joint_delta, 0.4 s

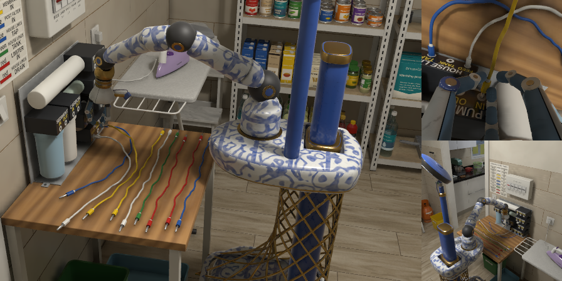R joints -25 53 -39 79 38 53 -102, 648 19 137, 13 0 -99, 17 99 2, 22, tips 0 -18 147, 15 9 147, -19 10 148. Torso joints 582. Base. Camera -39 1747 1075, 14 -87 -48, -98 -18 4

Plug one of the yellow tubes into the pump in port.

R492404564697581234326498t500501500i500500500m502498499 B500500500
